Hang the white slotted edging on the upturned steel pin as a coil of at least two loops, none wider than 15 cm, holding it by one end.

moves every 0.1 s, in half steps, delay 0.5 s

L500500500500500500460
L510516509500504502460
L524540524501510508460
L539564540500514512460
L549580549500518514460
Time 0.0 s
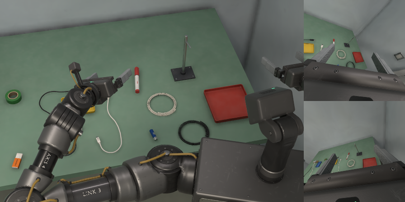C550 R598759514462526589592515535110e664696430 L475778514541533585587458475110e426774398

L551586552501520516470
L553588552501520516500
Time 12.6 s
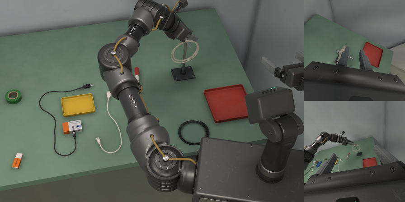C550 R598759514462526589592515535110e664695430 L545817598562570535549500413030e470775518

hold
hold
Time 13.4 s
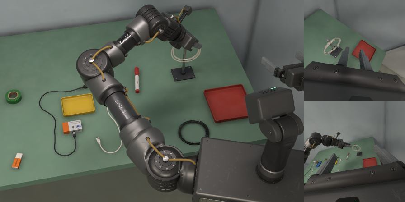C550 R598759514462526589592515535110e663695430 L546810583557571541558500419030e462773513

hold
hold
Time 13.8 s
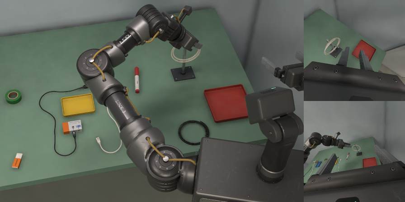C550 R598759514462526589592515535110e663695430 L546810583557571541558500419030e462773514

hold
hold
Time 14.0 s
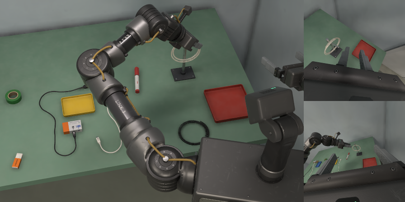C550 R598759514462526589592515535110e663695430 L546810583557571541558500419030e462773514

hold
hold
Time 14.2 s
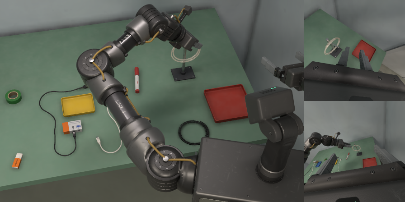C550 R598759514462526589592515535110e663695430 L546810583557571541558500419030e462773514

done
